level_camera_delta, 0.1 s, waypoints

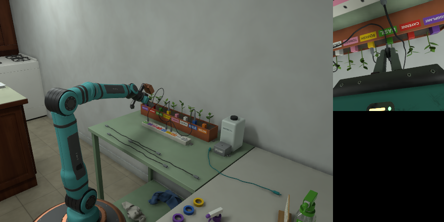R -100 655 1756, 58 61 54, -68 1 73, 12. Base. Camera 816, 0 37 93, 100 -1 0

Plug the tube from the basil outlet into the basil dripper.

R538512546510514489488 B501500500
